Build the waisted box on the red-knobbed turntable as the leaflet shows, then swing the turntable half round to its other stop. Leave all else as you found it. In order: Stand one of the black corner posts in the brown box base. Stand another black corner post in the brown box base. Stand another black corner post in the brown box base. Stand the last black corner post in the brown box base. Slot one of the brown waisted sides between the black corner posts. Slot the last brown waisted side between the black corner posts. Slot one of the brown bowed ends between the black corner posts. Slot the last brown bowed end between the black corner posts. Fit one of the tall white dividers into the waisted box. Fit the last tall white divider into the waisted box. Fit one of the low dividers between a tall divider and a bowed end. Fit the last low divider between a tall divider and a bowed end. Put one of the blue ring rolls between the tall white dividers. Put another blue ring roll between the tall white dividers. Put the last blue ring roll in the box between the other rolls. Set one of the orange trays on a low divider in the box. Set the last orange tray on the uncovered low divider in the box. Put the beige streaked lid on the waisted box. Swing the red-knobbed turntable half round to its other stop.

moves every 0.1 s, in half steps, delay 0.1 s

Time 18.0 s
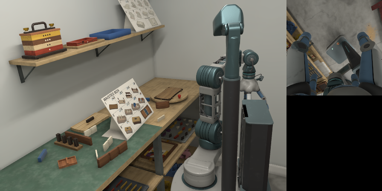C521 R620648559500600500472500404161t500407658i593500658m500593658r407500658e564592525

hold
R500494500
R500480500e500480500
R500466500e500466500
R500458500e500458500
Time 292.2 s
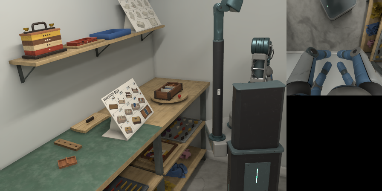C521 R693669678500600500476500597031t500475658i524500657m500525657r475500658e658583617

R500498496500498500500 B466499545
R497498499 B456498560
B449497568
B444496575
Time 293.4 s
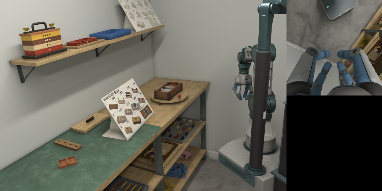C521 R643668640500600500431500572031t500475658i524500657m500525657r475500658e643583571

R504500502
hold
R500500500
hold
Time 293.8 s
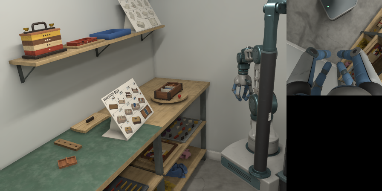C521 R644668639500600500431500572031t500475658i524500657m500525657r475500658e643583570

hold
hold
B503500502
B510500507
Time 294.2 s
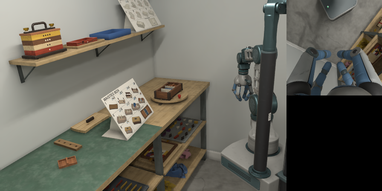C521 R643668640500600500430500572031t500475658i524500657m500525657r475500658e643583570

B519500514
B528501522
B536501529
B544502533
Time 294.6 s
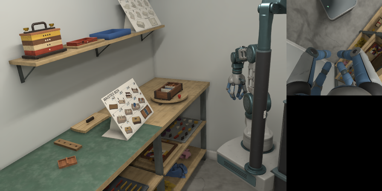C521 R631668650500600500427500568031t500475658i524500657m500525657r475500658e634583581

B551502536
R497500502 B556502539
B561503541
B565503545
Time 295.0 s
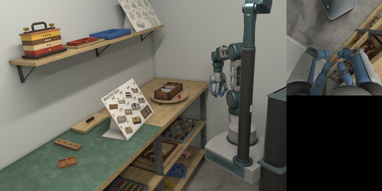C521 R603668670500600500419500559031t500475658i524500657m500525657r475500658e614583601

B568503546
B569503546
B568503547
B567503545
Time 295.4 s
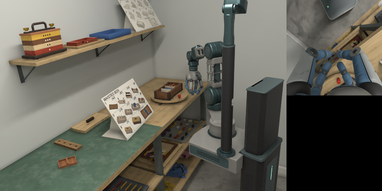C521 R565668689500600500412500547031t500475658i524500657m500525657r475500658e586583623

B565503543
B562503541
B557503538
B551502533
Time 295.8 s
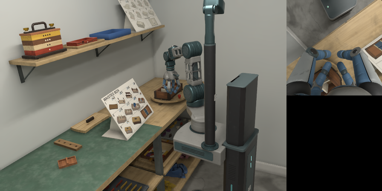C521 R528668702500600500406500535031t500475658i524500657m500525657r475500658e558583639

B544502527
B536501523
B528501518
R504500500 B520501513
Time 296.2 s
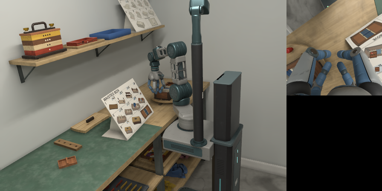C521 R506668708500600500404500527031t500475658i524500657m500525657r475500658e540583648

B511501508
hold
hold
hold
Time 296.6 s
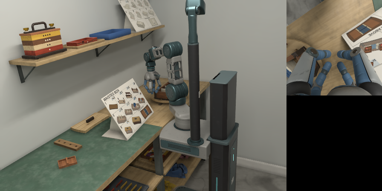C521 R503668709500600500404500526031t500475658i524500657m500525657r475500658e537583649

hold
R498502478500494500500 B500500500
R493502450500488500500
R479502419501482502500
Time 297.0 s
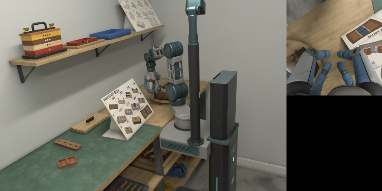C521 R502669704500600500403500522031t500475658i524500657m500525657r475500658e539583645

R464500398499480503500
R455500387498478501500
R450500383498476501500
R450500383498476501500
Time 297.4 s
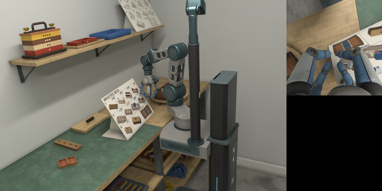C521 R493669681499600500400499507031t500475658i524500657m500525657r475500658e544584633

R450500383498476501500
R448500384497476502500
R448500384497476502500
R448500384498478501500
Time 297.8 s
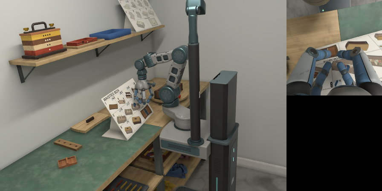C521 R482669657498600500401498489031t500475658i524500657m500525657r475500658e548587628

R446500385499478503500
R444500384498476504500
R445500383497476502500
R446498385498476501500
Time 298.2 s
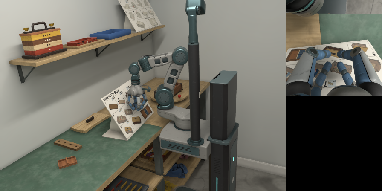C521 R471669633496600499404496473031t500475658i524500657m500525657r475500658e544588629

R444498384499476503500
R443500387499476503500
R443500387499478503500
R443500387499478503500
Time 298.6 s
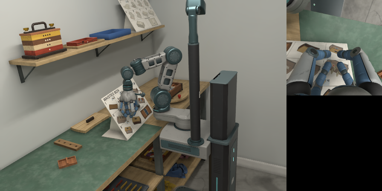C521 R459669609495600499410496457031t500475658i524500657m500525657r475500658e530586627

R443500387499476503500
R441500388499476503500
R438502390499476503500
R432506396499476503500
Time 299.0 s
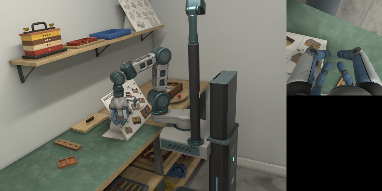C521 R446669585495600499419495442031t500475658i524500657m500525657r475500658e512583616

R423510404499476503500
R410514414500476504500
R400518425500474504500
R394522438500476504500
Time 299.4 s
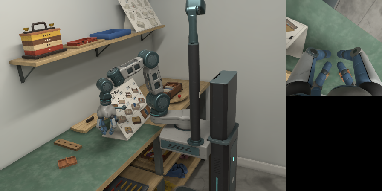C521 R428672566494600499431495428031t500475658i524500657m500525657r475500658e492585601

R388526451499476505500
R384530463499476505500
R380532472500478504500
R378532476500478504500
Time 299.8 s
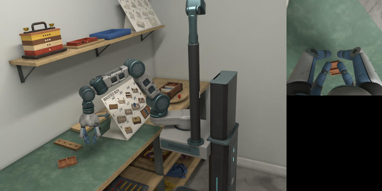C521 R405678557493600498444494417031t500475658i524500657m500525657r475500658e472595589

R379532478500478504500
R389530483500480504500
R402526485500482504500
R427520491500488504500
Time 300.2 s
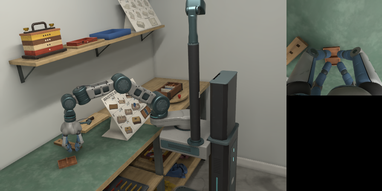C521 R382684552492600497457494410031t500475658i524500657m500525657r475500658e454613580

R450514495500492504500
R474506500
hold
hold
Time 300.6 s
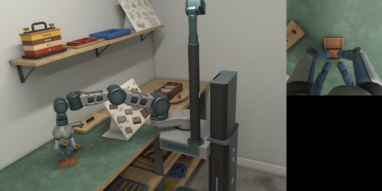C521 R375686551491599497461493408031t500475658i524500657m500525657r475500658e449622578

R499498503
hold
hold
R500522500
R501544502
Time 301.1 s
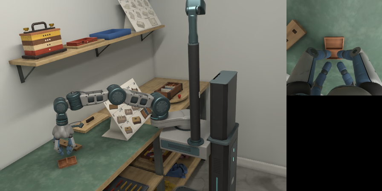C521 R375686551490599497461493408031t500475658i524500657m500525657r475500658e450622578

R501554502
R499550503500498500500
R498544501
R500536500t500506499i496500500m500496500r505500500
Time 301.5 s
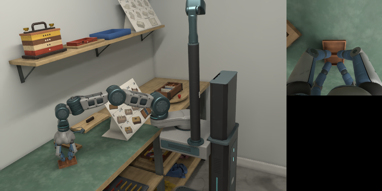C521 R375697552490599497461493408031t500475658i524500657m500525657r475500658e449624578

R502520499
Rt500505500i496500500m500495500r505500500
Rt500504501i496500501m500495501r505500500
Rt500504501r505500500
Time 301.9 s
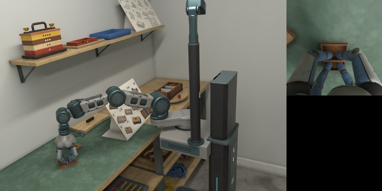C521 R375701552490599497461493408020t500481657i520500657m500520657r480500658e448625578

Rt500505500i496500501m500497500r501500500
Rt500501500i495500500m500500499
Ri494500500
Rt500502499i498500499m500496498r504500498
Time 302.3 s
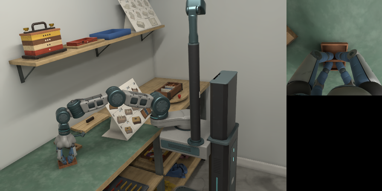C521 R375700552490599497461493408016t500484658i516500658m500519658r481500658e448625578

Rt500507497i493500496m500489495r511500495
Rt500511495i487500493m500482492r518500492
Rt500512493i483500490m500479489r520500489
R498502501m500481490r519500490
R500494500t500511494
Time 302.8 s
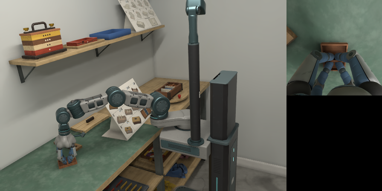C521 R375701552490599497461493408011t500486656i514500657m500517657r484500657e448625578

R503484501
R525464506501504502500
R551446511500506500500
R579432518500508500500
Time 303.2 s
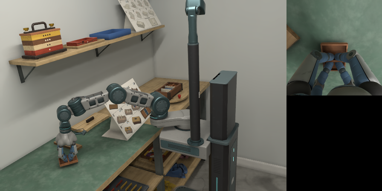C521 R380694553490599497459493409011t500486656i514500657m500517657r484500657e453616580

R595430522500510500500
R605430523501510497500
R608430523501510497500
R606430524501512497500
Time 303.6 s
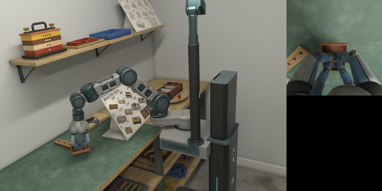C521 R401680557489599498453493412011t500486656i514500657m500517657r484500657e471596589

R606430524501512497500
R606432531501512497500
R604436540501512497500
R602444555500512496500
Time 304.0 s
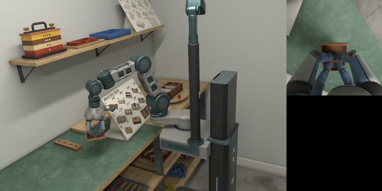C521 R423666564489599499446493416011t500486656i514500657m500517657r484500657e491585599

R597452567500514496500
R589462581501514497500
R583470590501514497500
R573482601501514497500
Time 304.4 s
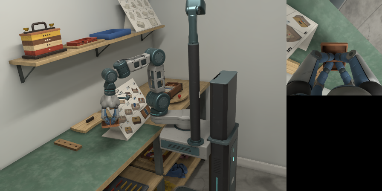C521 R442658580489599499438493422011t500486656i514500657m500517657r484500657e512583615

R567490609502514496500e579512571
R562494612502514496500
R558496614501514497500
R556498616501512497500
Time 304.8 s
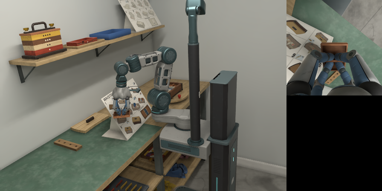C521 R456656603490599500430493429011t500486656i514500657m500517657r484500657e529586629

R556498616502512499500
R556500616502514499500
R556500616502514499500
R556498616501514497500
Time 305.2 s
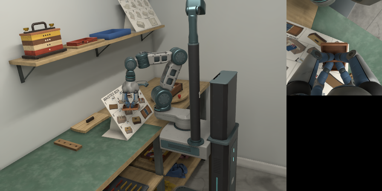C521 R468656627490599501424493436011t500486656i514500657m500517657r484500657e546590633

R556498616501514497500
R555498617502512499500
R554500615502512499500
R555500614502514499500
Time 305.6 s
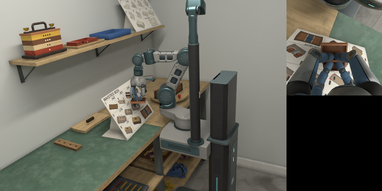C521 R480656651491600502418494443011t500486656i514500657m500517657r484500657e555590629

R555500614502514499500
R554498615503514501500m499482491r519500490
R554498615503512501500
R554498615503512501500
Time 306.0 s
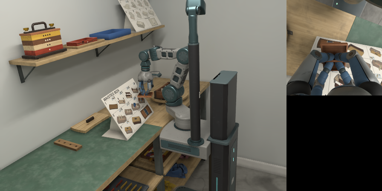C521 R492656675491600503413494451011t500486656i514500657m500516657r484500657e554587628

R554498615503514501500
R552500616502514499500
R552500616502514499500t500510495m499482491
R552504616503514501500m499482491
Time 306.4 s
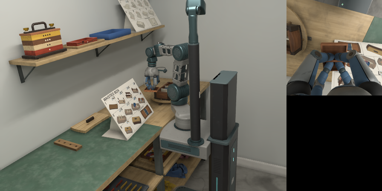C521 R503656699492600504409494460011t500486657i514500657m500516657r484500657e548583637

R552510616503514501500m499482491
R552518616503512501500m499482491
R551526614503512501500m499482491
R549536611503514501500m499482491
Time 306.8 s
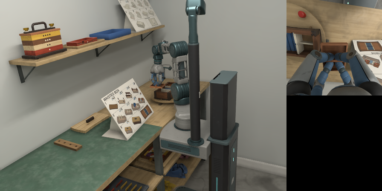C521 R517661726491599505405493469011t500486657i514500657m500516658r484500657e546583654

R546546606502514499500m499482490
R539552595502510499500i484499491m499482490
R532552579503508501500i484499491m499482490r519499490
R521546550503506501500i484499491m499482490r519499490
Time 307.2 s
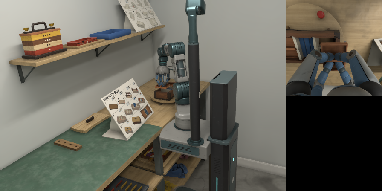C521 R525670743491600505403493476011t500486657i514500657m500516657r484500657e546588671

R509536527i484499491m499482490r519499490
R498520513i484499491m499482491r519499490
R496508505i484499491m499482491r519499490
Ri484499491m499482490r519499490
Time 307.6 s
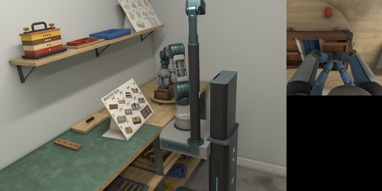C521 R526675747491599506403493477011t500486657i514500657m500516658r484500657e546590675

Ri484499491m499482490r519499490
Ri484499491m499482490r519499490
Ri484499491m499482490r519499489
R499500498500502500500i484499491m499482490r519499489
R502502499i484499491m498482490r519499490
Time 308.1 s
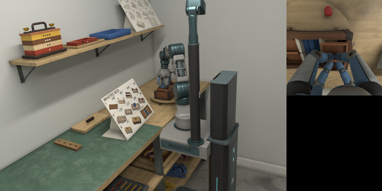C521 R526675747492599506403493477011t500486657i514500657m500516658r484500657e545590675

R503504498499502498500i484499491m498482490r518499490
R503508498i484499491m498482490r518499490
R499510498i484499491m498482490r519499490
R498512501i484499491m498482490r519499490
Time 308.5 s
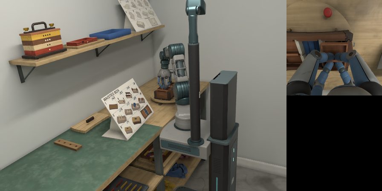C521 R526676746492600506403494478011t500486657i514500657m500516657r484500657e545590675

R500510500i484499491m498482490r519499490
R500510500i484499491m498482490r519499489
R500510500i484499491m498483491r518499490
R500512500i484499491m498483490r518499490
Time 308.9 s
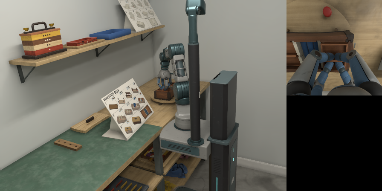C521 R526679747492600506403494478011t500486657i514500657m500516657r484500657e545591676

R500512500i484499491m498482490r518499490
R500510500i484498491m498482490r518498490
R500510500i484498491m498482491r518498490
R500510500i484498491m498482491r519498490
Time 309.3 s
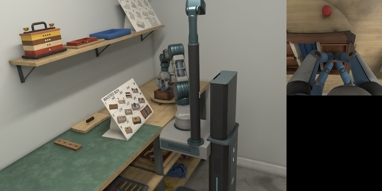C521 R526681747492600506403494478011t500486657i514500657m500516657r484500657e545591677

R500510500i484498491m498482490r519498489
R500510500i484498491m498482490r518498490
R500510500i484498491m498482490r518498490
R500506500i484498491m498482490r518498490
